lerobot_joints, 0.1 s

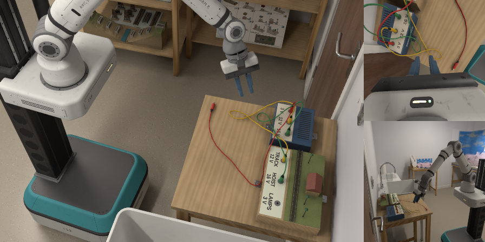R joints -16 36 99 -32 30 102, 671 112 114, 36 -18 -92, -83 -51 -22, 23. Torso joints 549. Base. Camera 792 -867 1175, -20 58 -79, 94 33 0
{"j1.pos": -15.9, "j2.pos": 36.5, "j3.pos": 99.5, "j4.pos": -32.2, "j5.pos": 30.2, "j6.pos": 102.4, "grip.pos": 21, "t1.pos": 549.3, "forward.pos": 0.0, "left.pos": 0.0, "turn_left.pos": 0.0}

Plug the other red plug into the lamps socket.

{"j1.pos": -10.8, "j2.pos": 33.6, "j3.pos": 102.4, "j4.pos": -7.8, "j5.pos": 32.0, "j6.pos": 84.6, "grip.pos": 21, "t1.pos": 549.2, "forward.pos": -0.1, "left.pos": 0.0, "turn_left.pos": 0.0}
